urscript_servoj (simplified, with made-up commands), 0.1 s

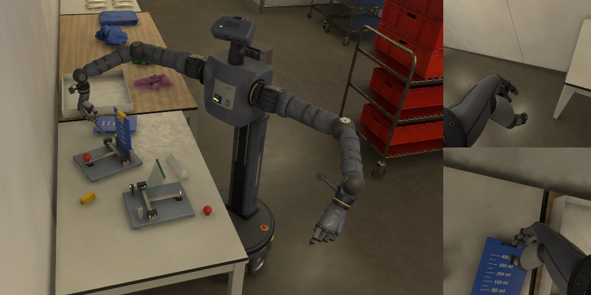R joints 103 77 -122 64 105 -77 45, 429 -588 864, -32 59 -74, 36 -65 -67, 21, tips 15 29 125, 24 65 125, 6 65 126, -10 40 66, -22 39 60. L joints 105 96 -108 65 117 -55 -15, 432 695 943, 9 -30 -95, -94 -33 1, 30, tips 15 -16 124, 15 -77 126, 7 -44 74, -10 -40 66, -22 -39 60. Torso joints 652. Base. Camera 1442 1094 1986, -64 -52 -56, -66 75 5
right: servoj([1.7976, 1.3519, -2.1355, 1.1244, 1.8349, -1.3449, 0.7870])
right: rq_move(198)
right: set_thumb([0.015, 0.029, 0.125])
right: set_index([0.024, 0.065, 0.125])
right: set_middle([0.006, 0.065, 0.126])
right: set_ring([-0.010, 0.040, 0.066])
right: set_little([-0.022, 0.039, 0.060])
left: servoj([1.8266, 1.6756, -1.8765, 1.1271, 2.0362, -0.9650, -0.2588])
left: rq_move(176)
left: set_thumb([0.015, -0.016, 0.124])
left: set_index([0.015, -0.077, 0.126])
left: set_middle([0.007, -0.044, 0.074])
left: set_ring([-0.010, -0.040, 0.066])
left: set_little([-0.022, -0.039, 0.060])
set_torso([0.652])
set_base([0.000, 0.000, 0.0000])

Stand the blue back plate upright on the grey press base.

right: servoj([1.7349, 1.3396, -2.1379, 1.1164, 1.8588, -1.2833, 0.7805])
right: rq_move(199)
right: set_index([0.023, 0.065, 0.125])
right: set_ring([-0.010, 0.040, 0.067])
right: set_little([-0.021, 0.039, 0.060])
left: servoj([1.8266, 1.6759, -1.8767, 1.1264, 2.0373, -0.9652, -0.2600])
left: set_thumb([0.015, -0.015, 0.124])
left: set_middle([0.007, -0.043, 0.074])
left: set_little([-0.021, -0.039, 0.060])
set_base([0.000, 0.000, 0.0004])
